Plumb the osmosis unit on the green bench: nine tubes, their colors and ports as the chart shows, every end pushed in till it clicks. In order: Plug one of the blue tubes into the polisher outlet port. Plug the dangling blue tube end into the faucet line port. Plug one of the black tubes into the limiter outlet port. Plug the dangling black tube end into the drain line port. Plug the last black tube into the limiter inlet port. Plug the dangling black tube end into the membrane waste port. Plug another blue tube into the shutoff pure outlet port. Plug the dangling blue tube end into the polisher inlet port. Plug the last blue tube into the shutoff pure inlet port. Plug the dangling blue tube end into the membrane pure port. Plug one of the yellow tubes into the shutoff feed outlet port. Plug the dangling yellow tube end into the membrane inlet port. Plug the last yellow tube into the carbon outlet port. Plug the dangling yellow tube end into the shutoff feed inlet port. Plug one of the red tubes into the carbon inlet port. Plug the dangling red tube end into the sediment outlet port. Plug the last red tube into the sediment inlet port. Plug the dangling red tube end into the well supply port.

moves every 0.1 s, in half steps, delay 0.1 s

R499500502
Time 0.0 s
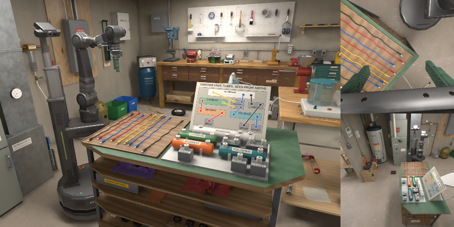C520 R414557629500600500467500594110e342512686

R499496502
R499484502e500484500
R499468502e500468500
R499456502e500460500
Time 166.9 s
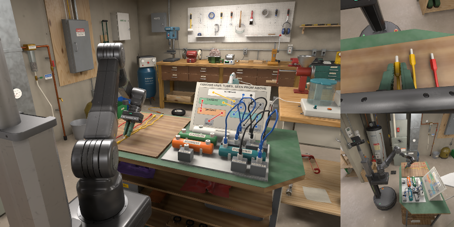C520 R441627527473578443410501544013e442519489

R519408503518544455500
R521404503518550455500
R521404503520554456500
R523402504525556459500
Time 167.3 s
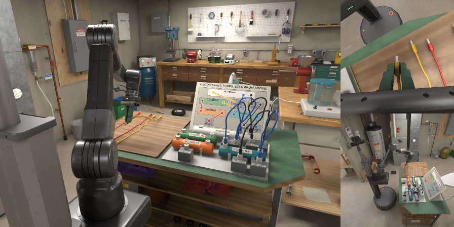C520 R445608528486591461429518568013e440502471

R523402504526556462500
R521402503527556467500
R523406504528558470500
R530410499525560475500
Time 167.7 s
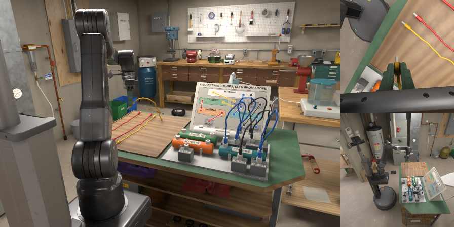C520 R450584530504599484477517596013e439492453

R539418492520562481500
R550430484511566488500
R559440480506568494500
R564444478502568496500
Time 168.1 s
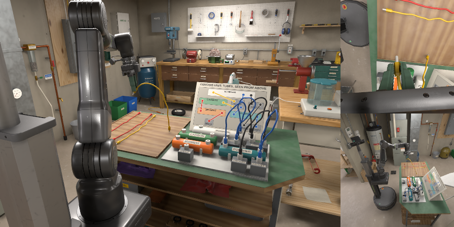C520 R459566528514599494526502597013e440488442

R564446476498570495500
R565446474497570494500
R566448472496568491500
R570456463497566489500
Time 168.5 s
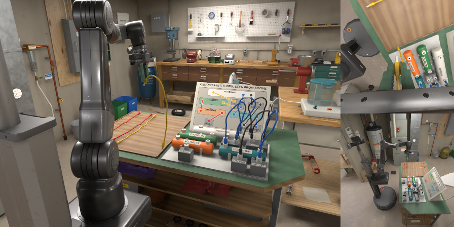C520 R473553524512598487572500569013e444488442

R576466453496564486500
R586478440494560483500
R590490431492556482500
R587506434492546482500
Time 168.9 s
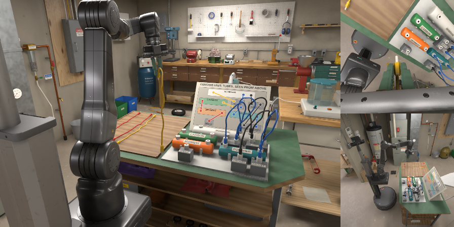C520 R490546514513596477596493527013e449487441

R579520443490536481500
R564540462486522483500
R551556482483510489500
R542568498482502492500
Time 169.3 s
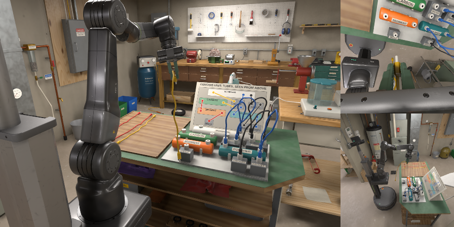C520 R508550502517592466598481499013e454488441

R536576506481496494500
R533578507481494494500
R533576507480494496500
R540568506482492499500
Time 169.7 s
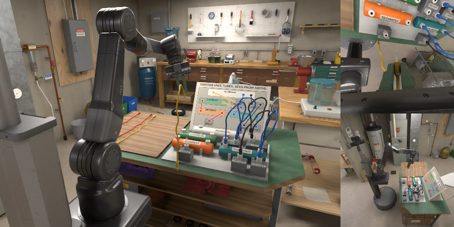C520 R515564502522586454597477502013e459493453

R548562508484490500500
R560552508487490502500
R568544510490486506500
R573538508489484508500
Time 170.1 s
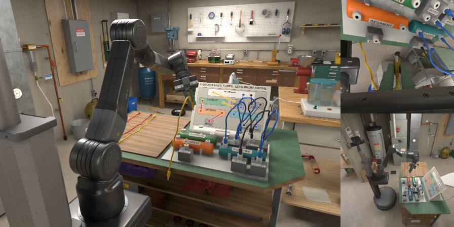C520 R527581505525579443597478512013e466502465

R577536510489484508500
R576536512491484509500
R577536510490484510500
R577536510490484510500
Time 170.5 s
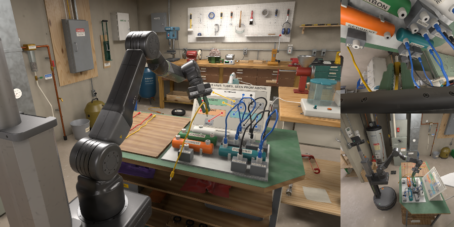C520 R544590507527576440596486525013e477512474

R574536511491484509500
R566536509492486507500
R557536509492490507500
R541540509494494506500
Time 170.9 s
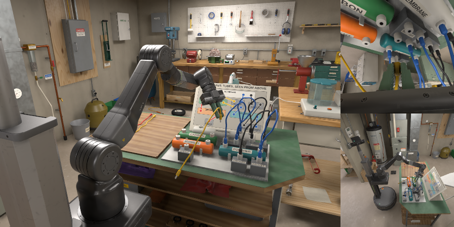C520 R561598510528573438593496537013e488524481

R525542509495496504500
R515536506496498503500
R511532506
R504524505499500502500
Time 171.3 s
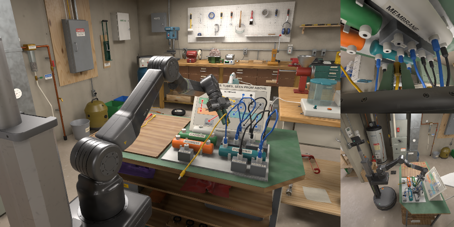C520 R568607512527572436592501540013e494535486

R501514503
hold
hold
hold
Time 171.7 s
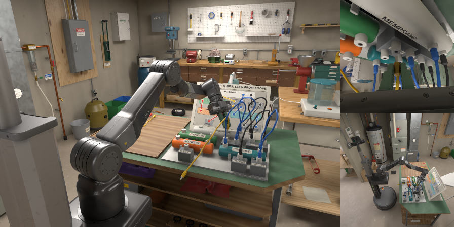C520 R569611513526571435592502540013e495538487

hold
hold
R496498500
hold
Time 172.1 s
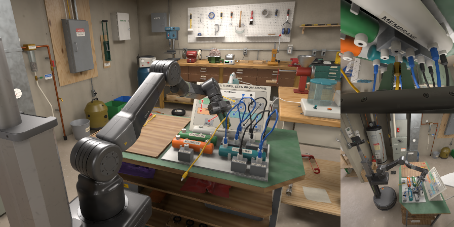C520 R569611513526572435592502540013e495538487

hold
R496498498
hold
hold
